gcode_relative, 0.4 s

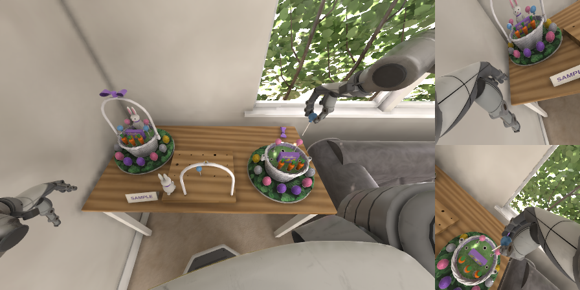R 431 -475 393, 0 0 -100, 99 -15 0, 23, tips 15 31 135, 25 69 136, 7 70 135, -10 45 66. L 464 441 185, 0 0 -100, -100 0 0, 104, tips 9 10 133, 25 -112 135, 6 -113 135, -11 -113 131. Base. Head -17 49. Camera 126 -24 719, 63 -19 -75, -29 -96 0

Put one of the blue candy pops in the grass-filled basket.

T1 G91 G1 X-10.0 Y-41.0 Z-95.7 A0.1 B-0.3 C-0.9 S7.5
